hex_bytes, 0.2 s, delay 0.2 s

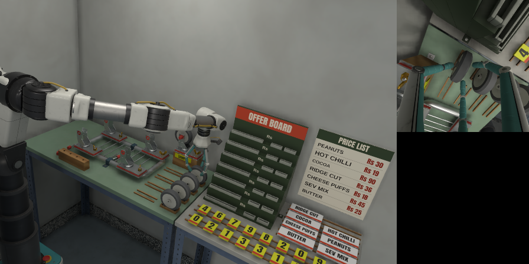R 116 900 1363, 0 100 -1, -49 0 -87, 55, tips 0 -34 200, 30 17 200, -29 17 199. Base. Camera 981, 6 45 89, 99 -13 0

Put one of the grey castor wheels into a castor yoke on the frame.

800800800800800800D1D80088A8007927C880086B7BE800800800800
